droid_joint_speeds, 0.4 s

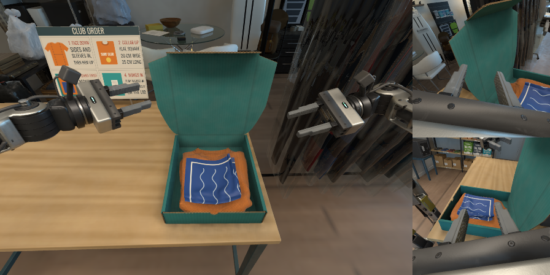R joints 65 54 -67 65 -30 87 -112, 491 -231 1024, -11 95 -28, 93 19 30, 47. L joints 69 69 -80 110 -8 7 61, 537 168 1076, 67 -73 -11, -70 -57 -43, 50. Torso joints 427. Base. Head 0 42. Camera 124 0 1307, 74 0 -67, 0 -100 0

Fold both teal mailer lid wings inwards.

[-0.11, 0.07, 0.13, 0.00, 0.29, -0.35, 0.21, 0.54, -0.12, -0.09, 0.12, -0.46, 0.20, 0.70, 0.10, 0.54, 0.001, 0.000, 0.000, 0.000, 0.00, 0.00]
